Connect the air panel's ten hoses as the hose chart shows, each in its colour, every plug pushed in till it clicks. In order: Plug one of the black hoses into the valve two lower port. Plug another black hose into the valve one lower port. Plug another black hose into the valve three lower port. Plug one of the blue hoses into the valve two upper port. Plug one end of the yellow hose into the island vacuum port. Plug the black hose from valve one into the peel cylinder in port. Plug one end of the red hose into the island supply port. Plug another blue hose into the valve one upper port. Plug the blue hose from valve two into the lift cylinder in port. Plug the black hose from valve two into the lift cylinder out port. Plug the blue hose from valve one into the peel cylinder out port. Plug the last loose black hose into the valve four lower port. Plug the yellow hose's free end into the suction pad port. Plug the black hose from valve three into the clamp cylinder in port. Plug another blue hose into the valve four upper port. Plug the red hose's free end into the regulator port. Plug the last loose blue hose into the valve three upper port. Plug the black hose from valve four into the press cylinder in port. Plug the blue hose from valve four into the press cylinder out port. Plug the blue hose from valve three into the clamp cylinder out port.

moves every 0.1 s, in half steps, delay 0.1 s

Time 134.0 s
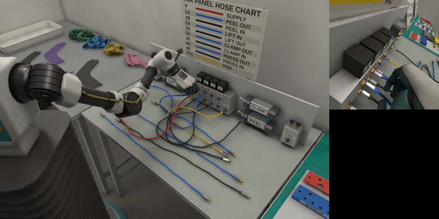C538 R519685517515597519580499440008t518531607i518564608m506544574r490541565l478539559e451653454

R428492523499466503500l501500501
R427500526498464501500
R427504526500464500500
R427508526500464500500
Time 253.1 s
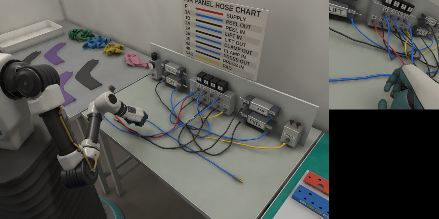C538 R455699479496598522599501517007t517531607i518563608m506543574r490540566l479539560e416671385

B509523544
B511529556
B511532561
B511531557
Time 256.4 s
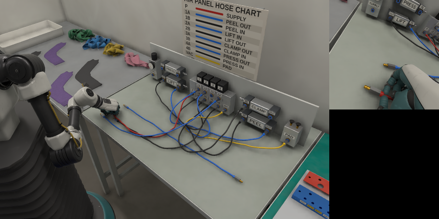C538 R416711513492598519591500541000t518538605i519553606m506543570r490540562l479540556e396674412

R497468499t502517490i504484490m500500497r500500497l500500498
R497462499t501513493i502487493m500500497l500500498
R497464499t501511495i502489495m500500497r500501497l500500498
R499476498i502489494m500500497l500501498
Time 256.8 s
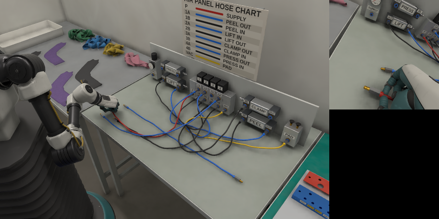C538 R416705513492598519591499541000t518537605i519553607m507544566r491540559l479540554e398674413

hold
Ri502488493m500501498r499501499l500501499
Rl500501499
Rr499501499
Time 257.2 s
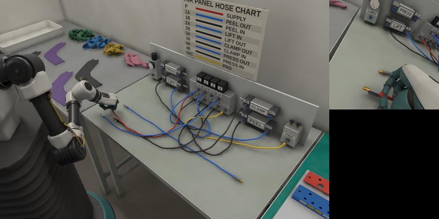C538 R417702513492598519591500541000t518537606i519553608m507544563r490541557l479541552e399674414

Rt501512493m500501500r500502499 B500496504
B501487515
B503475527
B504465537
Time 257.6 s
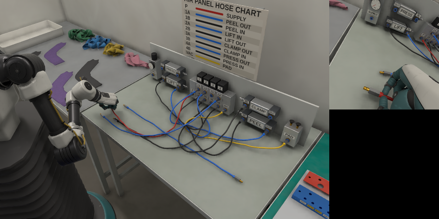C538 R416702514492598519591499542000t518537606i519553608m507545562r490543556l478542551e402674415

B504462540
B504468535
R494496502 B503479522
hold
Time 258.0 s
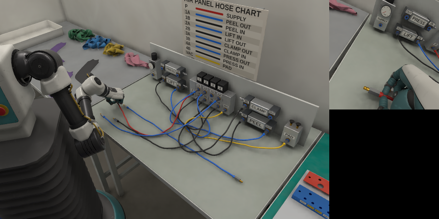C538 R423703526489598518586500552000t518537606i519553608m507545563r490543556l478542551e417674426

hold
hold
hold
hold
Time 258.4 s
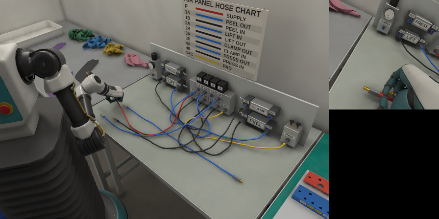C538 R421702527490598518585499553000t518537606i519553608m507545563r490543556l478542551e417675428

hold
hold
hold
R502490510500508500500
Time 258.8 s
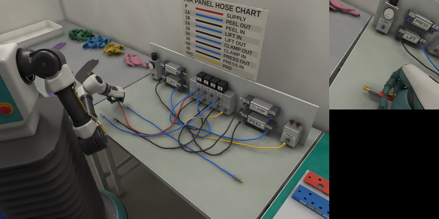C538 R423702528489598518585500553000t518537606i519553608m507545563r490543556l478542551e418674428

R511486520500518500500
R523482533500528500500
R527482543500534500500
R531486548502538500500
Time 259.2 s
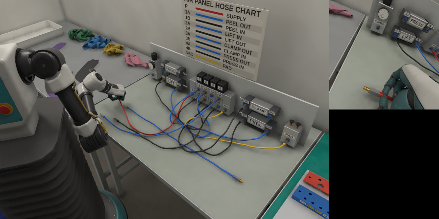C538 R425700531491598519590500543000t518537606i519553608m507545563r490543556l478542551e418675434

R530490546502540500500
R530492544500542500500
R530490544500540500500
R530492546501540498500
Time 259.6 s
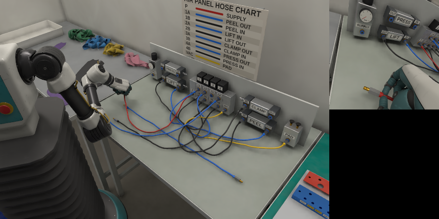C538 R432699540496598522599500516000t518537606i519553608m507545563r490543556l478542551e418677449

R530492546501540498500
R530492546502540500500
R530490546502540500500t502513493i503487492
R532492543502540500500t501512494i502488493
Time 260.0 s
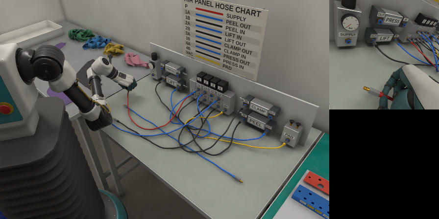C538 R439698550503597523599500488000t518537606i519553608m507545563r490543556l478542551e416675465

R530492544502540500500
R530494544500538500500
R530494546501540498500i502488492
R532496545501540498500t501513493
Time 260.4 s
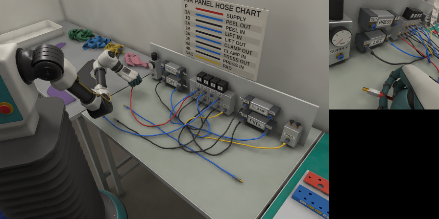C538 R446697560509597522592500460000t518537607i520553609m507545563r490543556l478542551e414670481

R532500543502540500500t501515491i502486490
R534508545502536500500t502517489i504484488
R534518545502532500500t502520487i504482486
R531522540501524498500t503522486i505480485
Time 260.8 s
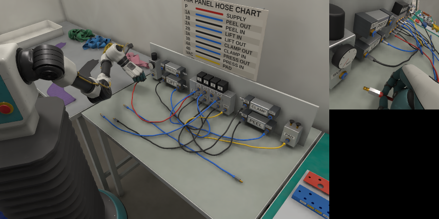C538 R453698569516597519577500436000t518537606i519553608m507545563r490543556l478542551e412661497

R523518527500514498500t503523484i505478483
R512510514500506500500t504524483i506477482
hold
Rt503523484i505479483
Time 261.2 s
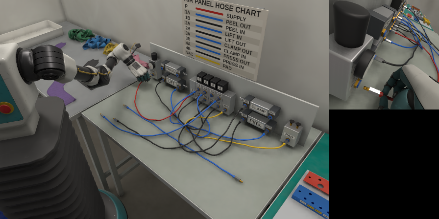C538 R459702576518597516569499427000t518538606i519553608m507545563r490543556l478542551e410651509

Rt502519488i504482487m500500499r499501499l500500499
Rt502515491i503486490m500501498
Rt502512493i503488492m500500499
hold
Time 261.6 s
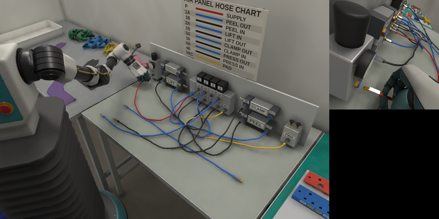C538 R459702576518597517569500427000t518538606i519553608m507546562r490544555l478542550e410651509

R497494497m500499501
Rr500500501l500500501
hold
R500494498
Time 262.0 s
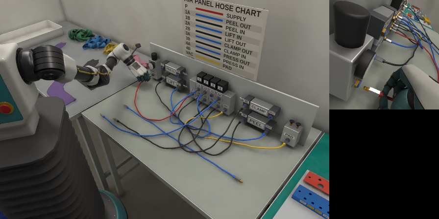C538 R458702576518597517569500427000t518537606i519553608m507545562r489544555l478542550e410651509

hold
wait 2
R504496499
R508494500
R509494502
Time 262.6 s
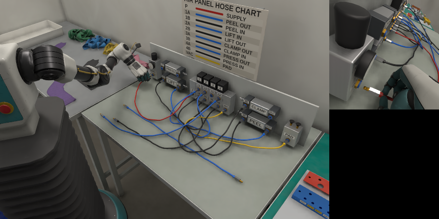C538 R459702576518597517569500427000t518537606i519553608m507545562r489544556l477542551e410650509

R505494503
R505494505
R505494505
hold
